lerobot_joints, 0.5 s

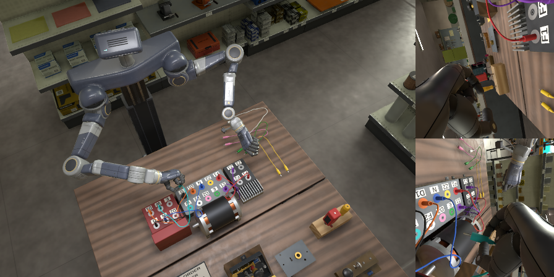R joints 36 79 -78 83 104 -55 -88, 572 -28 263, 58 23 -78, -38 93 0, 1, tips 17 35 106, 19 57 107, 6 45 63, -10 43 56, -22 42 51. L joints 74 94 -120 106 -1 -41 38, 547 417 202, 49 69 -53, -82 57 0, 14, tips 17 -26 106, 17 -68 107, 7 -43 74, -10 -40 66, -22 -39 60. Torso joints 672. Base. Camera 1181 -140 1587, -50 22 -84, 48 88 -5
{"right_j1.pos": 36.1, "right_j2.pos": 78.7, "right_j3.pos": -78.3, "right_j4.pos": 82.9, "right_j5.pos": 103.5, "right_j6.pos": -55.0, "right_j7.pos": -87.5, "right_grip.pos": 1, "right_thumb_x.pos": 17.2, "right_thumb_y.pos": 34.5, "right_thumb_z.pos": 106.0, "right_index_x.pos": 18.6, "right_index_y.pos": 56.6, "right_index_z.pos": 107.5, "right_middle_x.pos": 6.1, "right_middle_y.pos": 44.8, "right_middle_z.pos": 63.0, "right_ring_x.pos": -10.5, "right_ring_y.pos": 42.7, "right_ring_z.pos": 56.0, "right_little_x.pos": -22.0, "right_little_y.pos": 42.1, "right_little_z.pos": 50.9, "left_j1.pos": 74.2, "left_j2.pos": 93.6, "left_j3.pos": -119.7, "left_j4.pos": 106.3, "left_j5.pos": -0.6, "left_j6.pos": -40.9, "left_j7.pos": 38.0, "left_grip.pos": 15, "left_thumb_x.pos": 17.3, "left_thumb_y.pos": -26.2, "left_thumb_z.pos": 106.2, "left_index_x.pos": 17.2, "left_index_y.pos": -67.5, "left_index_z.pos": 107.4, "left_middle_x.pos": 6.6, "left_middle_y.pos": -43.4, "left_middle_z.pos": 74.5, "left_ring_x.pos": -9.8, "left_ring_y.pos": -40.0, "left_ring_z.pos": 65.8, "left_little_x.pos": -21.6, "left_little_y.pos": -39.3, "left_little_z.pos": 59.9, "t1.pos": 671.8, "forward.pos": 0.0, "left.pos": 0.0, "turn_left.pos": 0.0}

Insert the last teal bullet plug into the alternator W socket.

{"right_j1.pos": 39.5, "right_j2.pos": 51.9, "right_j3.pos": -82.0, "right_j4.pos": 77.0, "right_j5.pos": 100.0, "right_j6.pos": -37.7, "right_j7.pos": -126.1, "right_grip.pos": 0, "right_thumb_x.pos": 18.5, "right_thumb_y.pos": 46.2, "right_thumb_z.pos": 100.0, "right_index_x.pos": 20.5, "right_index_y.pos": 45.7, "right_index_z.pos": 101.5, "right_middle_x.pos": 6.1, "right_middle_y.pos": 44.8, "right_middle_z.pos": 62.9, "right_ring_x.pos": -10.7, "right_ring_y.pos": 42.5, "right_ring_z.pos": 56.0, "right_little_x.pos": -21.6, "right_little_y.pos": 42.1, "right_little_z.pos": 50.8, "left_j1.pos": 74.2, "left_j2.pos": 93.9, "left_j3.pos": -119.6, "left_j4.pos": 106.4, "left_j5.pos": -0.3, "left_j6.pos": -40.8, "left_j7.pos": 37.9, "left_grip.pos": 15, "left_thumb_x.pos": 16.9, "left_thumb_y.pos": -26.1, "left_thumb_z.pos": 106.3, "left_index_x.pos": 16.7, "left_index_y.pos": -67.7, "left_index_z.pos": 107.3, "left_middle_x.pos": 6.6, "left_middle_y.pos": -43.4, "left_middle_z.pos": 74.6, "left_ring_x.pos": -9.9, "left_ring_y.pos": -39.9, "left_ring_z.pos": 65.8, "left_little_x.pos": -21.4, "left_little_y.pos": -39.2, "left_little_z.pos": 59.2, "t1.pos": 670.2, "forward.pos": 0.0, "left.pos": -0.1, "turn_left.pos": 0.0}
